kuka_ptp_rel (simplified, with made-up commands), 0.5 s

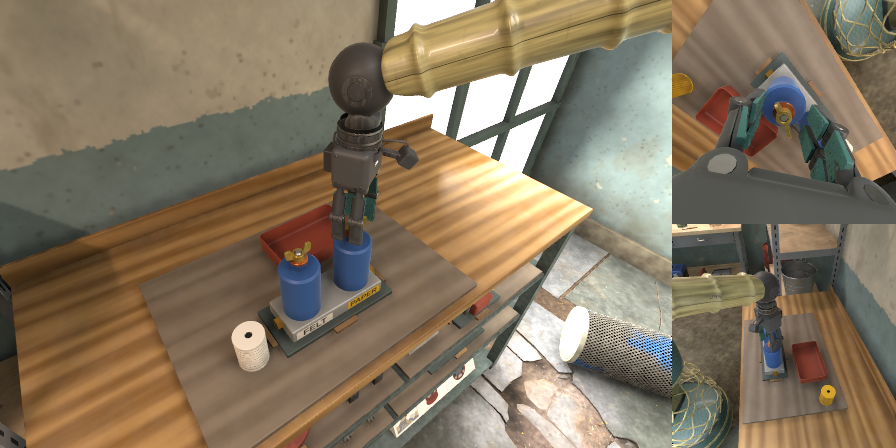R joints 141 15 51 99 -40 -68 8, 675 71 195, -1 0 -100, -74 67 1, 56. Torso joints 470. Camera 247 270 593, 71 -27 -65, -35 -94 1

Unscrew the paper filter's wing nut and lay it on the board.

PTP_REL {A1 8.96, A2 -9.16, A3 -13.29, A4 0.10, A5 16.28, A6 7.06, A7 50.91}
